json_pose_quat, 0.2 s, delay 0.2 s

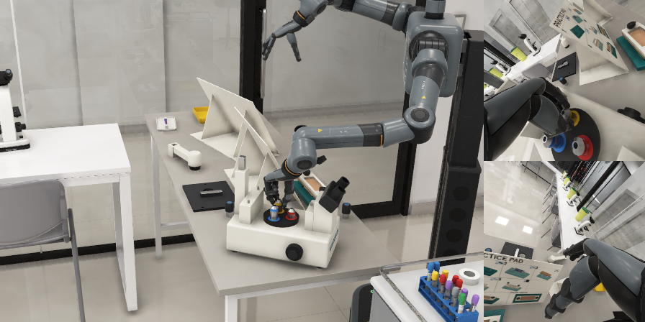R 563 68 493, 0 0 -100, 100 0 0, 96, tips 17 -13 122, 29 106 123, 6 107 125, -18 107 121. L 495 522 148, -1 -2 -100, -81 59 -1, 20, tips 18 -28 123, 25 -65 125, 6 -66 125, -13 -42 57. Base. Camera 278 2343 1059, 17 -90 -39, -98 -19 2
{"right": {"position": [0.563, 0.068, 0.493], "rotation": [0.000, -0.707, -0.707, 0.001], "gripper": 0.096, "thumb": [0.017, -0.013, 0.122], "index": [0.029, 0.106, 0.123], "middle": [0.006, 0.107, 0.125], "ring": [-0.018, 0.107, 0.121]}, "left": {"position": [0.495, 0.522, 0.148], "rotation": [0.006, 0.453, -0.892, 0.006], "gripper": 0.020, "thumb": [0.018, -0.028, 0.123], "index": [0.025, -0.065, 0.125], "middle": [0.006, -0.066, 0.125], "ring": [-0.013, -0.042, 0.057]}, "base": [0.000, 0.000, 0.000]}

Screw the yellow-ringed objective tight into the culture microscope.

{"left": {"position": [0.494, 0.522, 0.148], "rotation": [0.007, 0.751, -0.661, 0.003], "gripper": 0.031, "thumb": [0.017, -0.023, 0.123], "index": [0.026, -0.072, 0.125], "middle": [0.006, -0.070, 0.124], "ring": [-0.013, -0.041, 0.062]}}
